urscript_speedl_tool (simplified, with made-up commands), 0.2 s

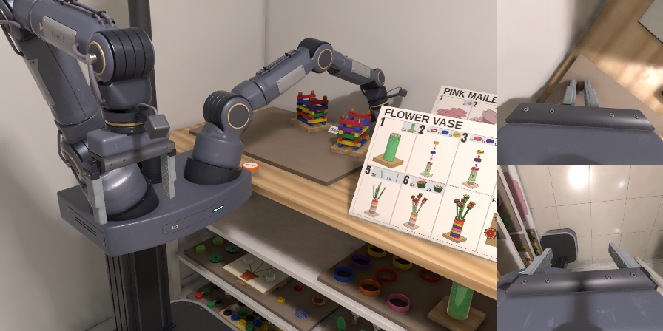R -172 337 647, 0 100 0, -71 0 -70, 110. L 511 575 1609, 37 93 -9, -24 -1 -97, 14. Base. Camera 1426, 0 39 92, 100 0 0

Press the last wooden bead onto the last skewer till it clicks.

right: speedl(in_tool([0.000, 0.000, 0.000, 0.00, 0.00, 0.00]), a=5)
right: rq_move(0)
left: speedl(in_tool([0.006, -0.008, -0.124, 0.04, -0.02, 0.06]), a=5)
left: rq_move(234)
set_base([0.000, 0.000, 0.00])
